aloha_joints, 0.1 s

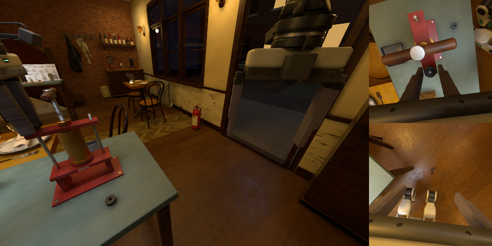R joints 140 16 -111 76 -43 98 -126, 434 -75 243, 0 0 -100, 0 -100 0, 128. L joints 15 131 -1 92 131 -103 138, 309 488 239, 0 0 -100, -68 -73 0, 38. Torso joints 195. Base. Head 17 27. Camera 158 27 393, 85 26 -46, 29 -96 0
[0.253, 2.281, -0.018, 1.602, 2.285, -1.789, 2.408, 0.30, 2.441, 0.276, -1.944, 1.332, -0.751, 1.705, -2.192, 1.00, 0.195, 0.000, 0.000, 0.000, 0.294, 0.478]

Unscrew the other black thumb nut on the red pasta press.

[0.254, 2.229, 0.031, 1.604, 2.242, -1.829, 1.945, 0.30, 2.441, 0.277, -1.945, 1.335, -0.751, 1.703, -2.191, 1.00, 0.196, 0.000, 0.000, 0.000, 0.294, 0.478]
